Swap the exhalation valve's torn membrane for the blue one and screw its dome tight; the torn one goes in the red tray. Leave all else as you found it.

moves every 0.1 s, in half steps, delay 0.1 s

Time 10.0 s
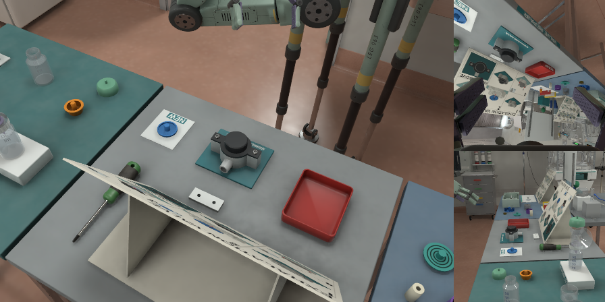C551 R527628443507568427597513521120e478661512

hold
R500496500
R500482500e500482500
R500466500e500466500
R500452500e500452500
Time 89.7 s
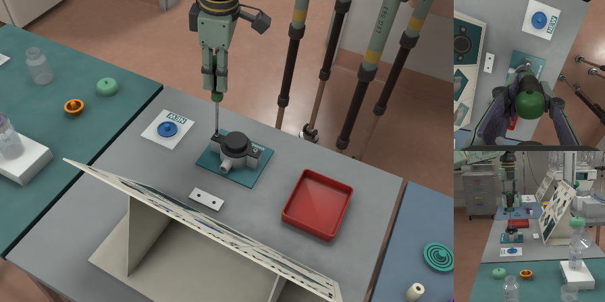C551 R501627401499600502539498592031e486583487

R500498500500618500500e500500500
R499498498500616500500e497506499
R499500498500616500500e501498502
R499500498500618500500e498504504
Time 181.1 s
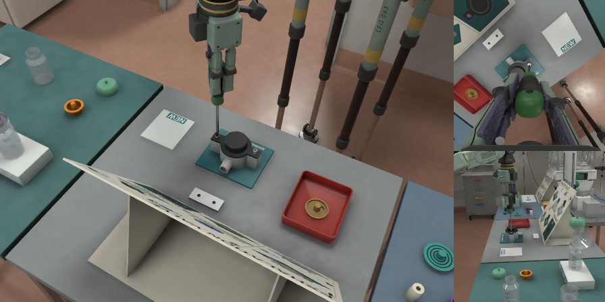C551 R501628402498600499481500598031e484588488

R500506500500612500500e511474503
R500506500500614500500e503492498
R500506500502616499500
R500506500502614499500e501500495
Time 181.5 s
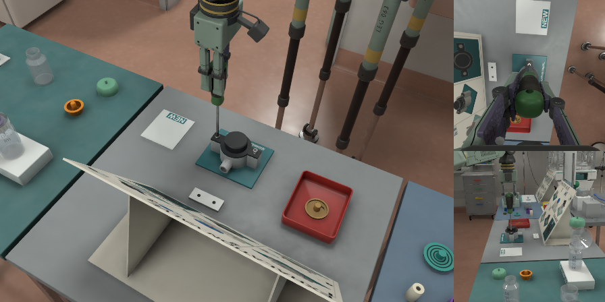C551 R501628401499600501559500581031e485584488

R500506500501614502500e502500496
R500506500502614499500e499506494
R500506500502614499500e499500498
R500506500502614499500e496506498
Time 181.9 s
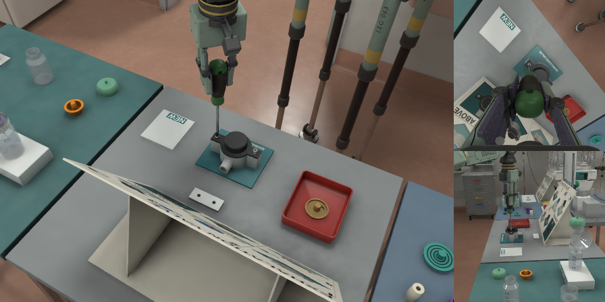C551 R501628401500600501599500512031e485584488

R500506500502616499500e500500500
R500506500502614499500e497508499
R500506500502614499500e500502500
R500506500502614499500e497506499
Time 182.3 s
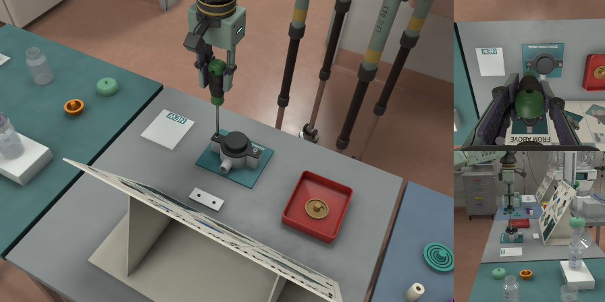C551 R501628401501600501575500434031e485584488

R500506500502614499500e499500503
R500506500502614499500e497506502
R500506500502616499500e500500504
R500506500502606499500e501496506
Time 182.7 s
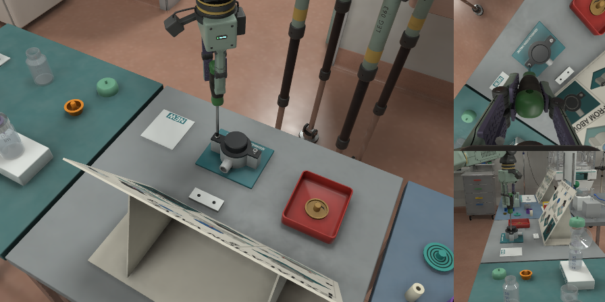C551 R501628401501600500503500400031e485584489

R500506500502570499500
R500506500502532499500
hold
hold
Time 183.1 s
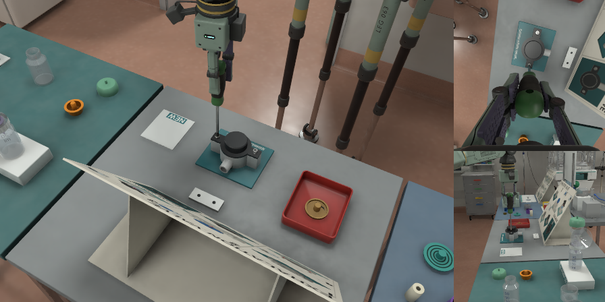C551 R501628401501600500475500403031e485583489

R498494501501498497500
R497486499501490497500
R500480500500478500500
R502484499501468502500
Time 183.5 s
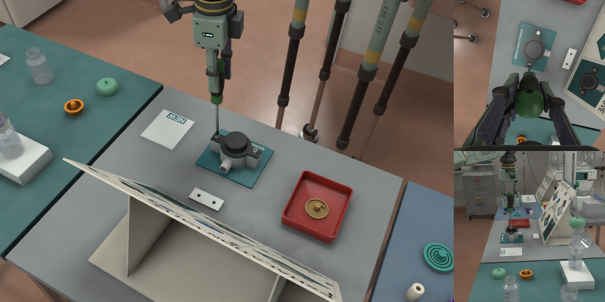C551 R501626401502600500482500402031e485583489

R500486500500448500500
R500484500500428500500
R500478500498408501500
R503476498500398500500e492526479
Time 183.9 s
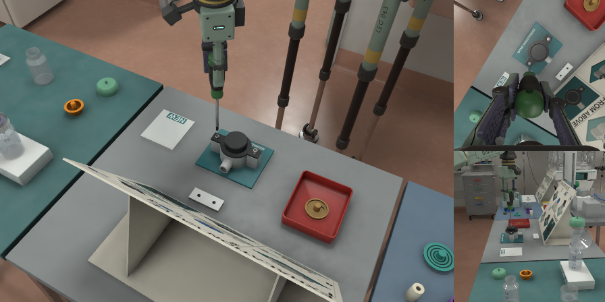C551 R501622401502600501532500405031e484586486

R509480495500392500500e492530472
R516490492500394500500e501510478
R523496488498390501500e505498481
R528498485498390501500e505500481
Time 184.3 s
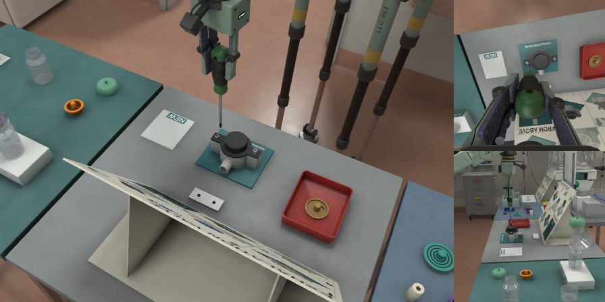C551 R504619400501600501591500458031e484589481

R530500484498390501500e506494482
R528500485497392499500e505500481
R531498486499390498500e505500481
R528500485500390500500e506500480
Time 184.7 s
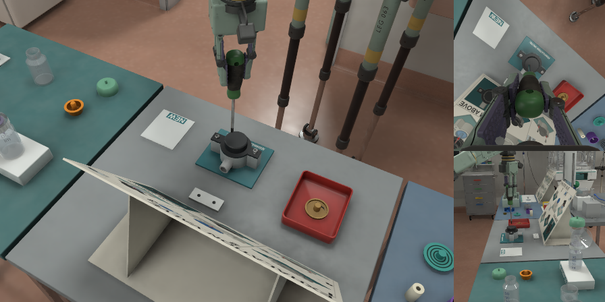C551 R510619396500600501593500537031e485589477

R528500485498392501500e504506476
R528500485498392501500e507498481
R528500485499392503500e508498479
R528500485501390502500e506504475
